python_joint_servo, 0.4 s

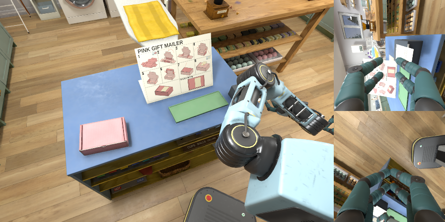R joints 90 54 -92 118 83 -80 -109, 448 -163 968, 15 9 -98, -98 12 -14, 0, tips 18 -4 130, 19 9 130, -19 8 131, -19 -5 130. L joints 89 3 -117 94 39 -116 135, 523 96 967, 69 64 -34, -25 -23 -94, 25, tips 19 21 131, 19 -21 131, -19 -21 132, -19 22 131. Torso joints 710. Base. Camera -173 327 1627, 51 22 -83, 42 -91 2
right.servo_j([1.574, 0.946, -1.613, 2.066, 1.453, -1.391, -1.895])
right.gripper.move(0.000)
right.move_thumb(0.018, -0.004, 0.130)
right.move_index(0.019, 0.009, 0.130)
right.move_middle(-0.019, 0.008, 0.131)
right.move_ring(-0.019, -0.005, 0.130)
left.servo_j([1.558, 0.061, -2.039, 1.634, 0.678, -2.017, 2.356])
left.gripper.move(0.025)
left.move_thumb(0.019, 0.021, 0.131)
left.move_index(0.019, -0.021, 0.131)
left.move_middle(-0.019, -0.021, 0.132)
left.move_ring(-0.019, 0.022, 0.131)
torso.move(0.710)
base.move(0.000, 0.000, 0.000)

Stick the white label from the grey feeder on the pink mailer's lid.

right.move_thumb(0.018, -0.002, 0.129)
right.move_index(0.019, 0.005, 0.129)
right.move_middle(-0.019, 0.005, 0.129)
right.move_ring(-0.019, -0.002, 0.129)
left.servo_j([1.508, 0.025, -2.091, 1.578, 0.636, -2.014, 2.385])
left.move_middle(-0.019, -0.021, 0.131)
left.move_ring(-0.019, 0.021, 0.131)
